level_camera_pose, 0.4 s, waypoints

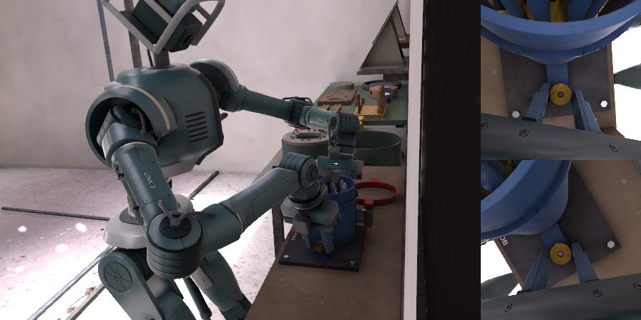R 131 504 940, 21 94 27, 80 0 -60, 34. L 202 505 1150, -20 94 -27, -81 0 59, 34. Base. Camera 540, -3 30 95, 100 8 0
R533626485521594527580500440034 L551626537480594473419500559034 B500500500

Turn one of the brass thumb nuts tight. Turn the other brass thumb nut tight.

R533626485491594533596499527034 L550626537510594467404500473034
